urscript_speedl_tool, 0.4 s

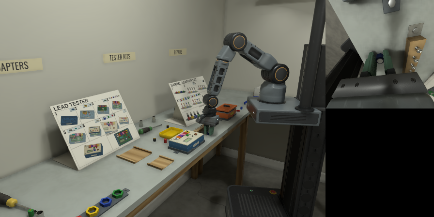R 265 521 1308, 0 100 0, -81 0 58, 20. Base. Camera 540, 0 28 96, 100 1 0

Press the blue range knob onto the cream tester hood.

speedl(in_tool([0.029, 0.000, -0.099, 0.00, 0.00, -0.17]), a=5)
rq_move(255)
set_base([0.000, 0.000, 0.000])
